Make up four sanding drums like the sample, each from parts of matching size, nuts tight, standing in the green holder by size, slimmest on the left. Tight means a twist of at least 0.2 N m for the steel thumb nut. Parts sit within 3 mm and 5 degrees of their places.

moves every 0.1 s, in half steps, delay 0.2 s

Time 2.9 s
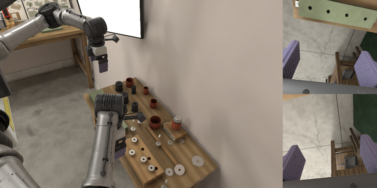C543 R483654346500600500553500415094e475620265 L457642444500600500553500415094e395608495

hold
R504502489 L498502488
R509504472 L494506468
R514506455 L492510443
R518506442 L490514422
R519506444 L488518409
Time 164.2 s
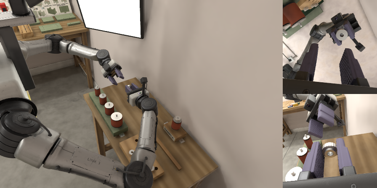C543 R493672443447502585585500553024e500673323 L482672452552513416565430530039e380665516

L527502489486500492500e518546466
Le506516487
hold
hold
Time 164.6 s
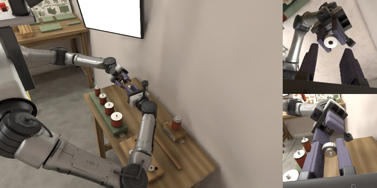C543 R493673443448500585585500552024e498676324 L488673449553500415560430537039e384675509

L509504492
L517504483
L521504478
L519502478
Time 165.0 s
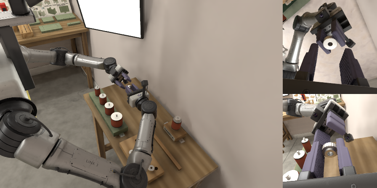C543 R493673443448500585585500552024e498676324 L489673449553500415560430537039e384676508

L515500479502500500500
L511500482
L508500488
hold
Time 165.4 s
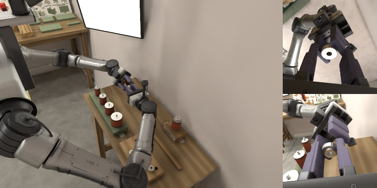C543 R493673443447500585585500553024e498675324 L492673444553500415560429537039e389676506

L500500500
L498500500500498500477
hold
hold
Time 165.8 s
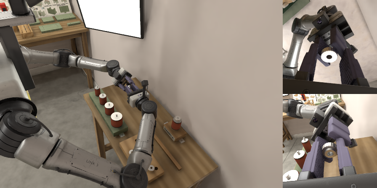C543 R493673443447500585585500553024e498675324 L493674443553501415560429537039e390676505

hold
hold
hold
hold
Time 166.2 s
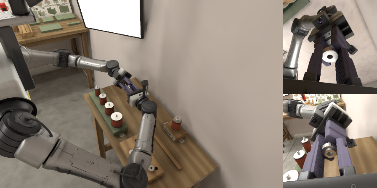C543 R493673443448500585585500552024e498675324 L493674443553501415560429537024e390677505

hold
R498500500500498500516
hold
R498500500500500500500
hold
L502500500
hold
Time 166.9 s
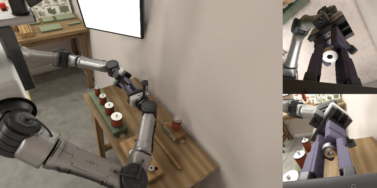C543 R493673443447500585585500553024e498676324 L493674443553501415560429537024e390677505

hold
hold
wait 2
R511500484e494508489 L493500509
R522500466e490514475 L489498518
